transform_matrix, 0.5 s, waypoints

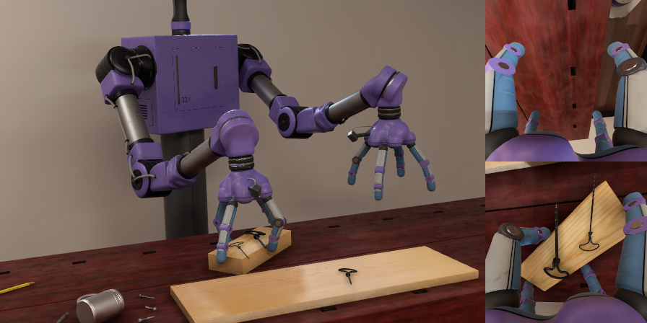R 650 -305 32, 10 3 -99, -95 -29 -10, 89, tips 0 -55 179, 130 0 169, 0 54 179, -133 0 168. L 725 154 114, -3 8 -100, -95 -31 0, 195, tips 0 110 179, 109 -1 179, 0 -110 179, -110 0 179. Camera 1701 -1287 490, -73 67 -18, 68 73 -3
right matrix: 0.288 -0.953 0.096 0.650 -0.958 -0.287 0.028 -0.305 0.000 -0.100 -0.995 0.032; gripper: 0.089; thumb: 0.000 -0.055 0.179; index: 0.130 0.000 0.169; middle: 0.000 0.054 0.179; ring: -0.133 0.000 0.168
left matrix: 0.313 -0.950 -0.027 0.725 -0.946 -0.314 0.082 0.154 -0.086 0.000 -0.996 0.114; gripper: 0.195; thumb: 0.000 0.110 0.179; index: 0.109 -0.001 0.179; middle: 0.000 -0.110 0.179; ring: -0.110 0.000 0.179

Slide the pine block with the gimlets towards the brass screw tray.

right matrix: 0.285 -0.931 0.227 0.633 -0.958 -0.287 0.022 -0.321 0.045 -0.224 -0.974 0.102; gripper: 0.126; thumb: 0.000 -0.073 0.179; index: 0.145 0.000 0.158; middle: 0.000 0.073 0.179; ring: -0.145 0.000 0.158
left index: 0.110 -0.001 0.179
